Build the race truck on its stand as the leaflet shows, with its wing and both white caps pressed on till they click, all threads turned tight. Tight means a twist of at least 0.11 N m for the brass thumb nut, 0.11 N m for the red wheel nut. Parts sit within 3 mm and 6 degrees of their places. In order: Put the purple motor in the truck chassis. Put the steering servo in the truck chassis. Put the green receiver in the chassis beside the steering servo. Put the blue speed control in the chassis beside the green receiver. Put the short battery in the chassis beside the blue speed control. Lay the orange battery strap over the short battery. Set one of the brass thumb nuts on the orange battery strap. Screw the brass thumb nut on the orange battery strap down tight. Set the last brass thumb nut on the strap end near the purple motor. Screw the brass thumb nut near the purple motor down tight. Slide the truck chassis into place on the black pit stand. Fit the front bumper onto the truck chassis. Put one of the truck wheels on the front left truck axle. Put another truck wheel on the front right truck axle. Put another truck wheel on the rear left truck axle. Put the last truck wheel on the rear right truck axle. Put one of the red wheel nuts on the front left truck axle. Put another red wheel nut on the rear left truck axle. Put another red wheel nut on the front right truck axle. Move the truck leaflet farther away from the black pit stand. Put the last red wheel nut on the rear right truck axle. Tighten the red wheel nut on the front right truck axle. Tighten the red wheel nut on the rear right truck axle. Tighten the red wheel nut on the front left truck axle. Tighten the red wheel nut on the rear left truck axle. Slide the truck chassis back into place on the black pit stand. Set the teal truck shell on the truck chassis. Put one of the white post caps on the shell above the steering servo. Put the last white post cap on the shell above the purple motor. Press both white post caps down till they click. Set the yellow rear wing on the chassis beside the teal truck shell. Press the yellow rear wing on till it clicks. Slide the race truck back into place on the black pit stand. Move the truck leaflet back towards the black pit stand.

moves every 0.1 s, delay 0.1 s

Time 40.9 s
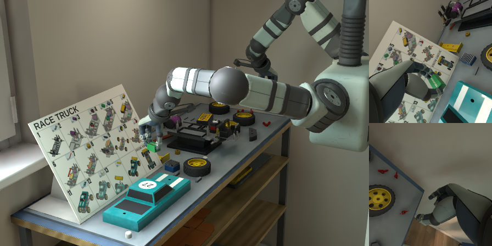C520 R576652759502600499565500576031t513509604i512569605m505536562r491534555e592557697 L475654635500600499564500423031t514483604i520440605m506441605r491464547e526586559

hold
L507495511500504500500
L515490524500508500500
L522486537500513500500
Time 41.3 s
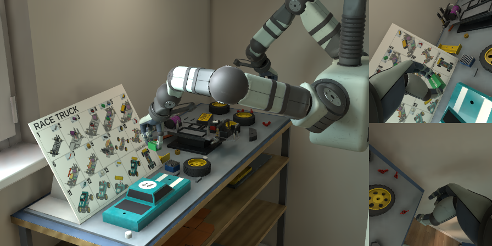C520 R576652759502600499565499576031t513509604i512569605m505536562r491534555e592557697 L477652639500600500560500420031t514483604i520440605m506441605r491464547e526584562

L525486543500517500500
L526489544500519500500
L524492542500519501500
L523494539500520500500
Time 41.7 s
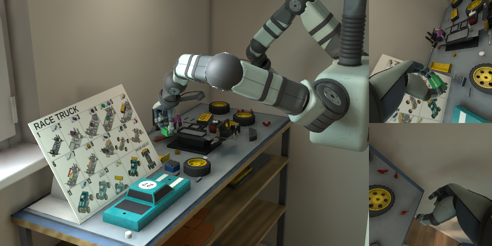C520 R576652759502600499565499576031t513509604i512569605m505536562r491534555e592557697 L487648657499600499538500407031t514483604i520440605m506441605r491464547e524580573

L522495537500520500500e493499529
L521497535500520500500
L521498535500520500500
L520499534501520500500
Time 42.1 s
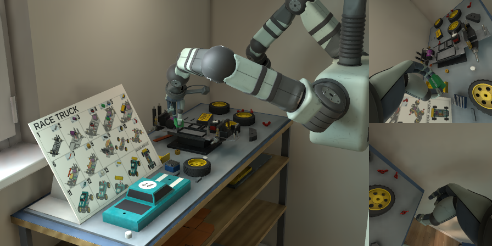C520 R576652759502600499565499576031t513509604i512569605m505536562r491534555e592557697 L494647670500600499513499401031t514483604i520440605m506441605r491464547e522579582

L520500533501519500500
L519501532500519501500
L519501533500520501500
L520502534500520500500
